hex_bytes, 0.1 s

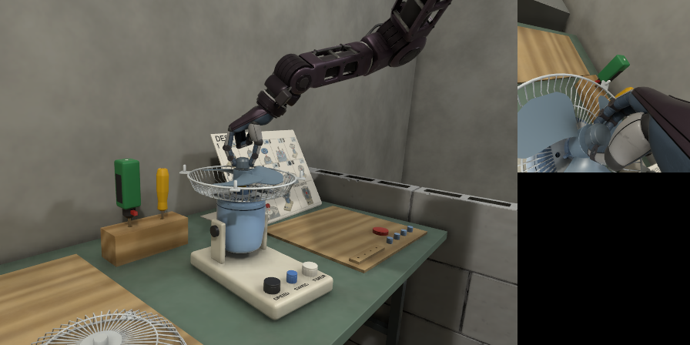R -27 121 725, 2 100 0, -97 1 22, 21, tips 12 23 104, 21 56 105, 5 57 106, -8 33 49, -18 33 44. Base. Camera 363, 1 20 98, 100 -4 0

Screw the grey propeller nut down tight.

7FF7FE7FC7FC8008BFEC0800800800800800800800800800800800800800800800800800800
